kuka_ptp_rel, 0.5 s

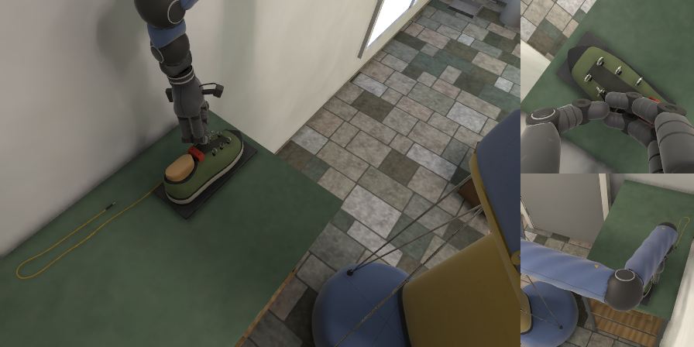R joints 100 44 -123 98 -66 13 55, 724 -329 116, -16 6 -98, 5 100 6, 0, tips 0 -9 158, 15 7 160, -15 5 159. Torso joints 824. Base. Camera 585 218 792, -2 -54 -84, -100 -4 5

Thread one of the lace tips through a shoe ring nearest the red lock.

PTP_REL {A1 0.94, A2 -2.00, A3 -0.78, A4 0.37, A5 -4.10, A6 -0.61, A7 -1.85}
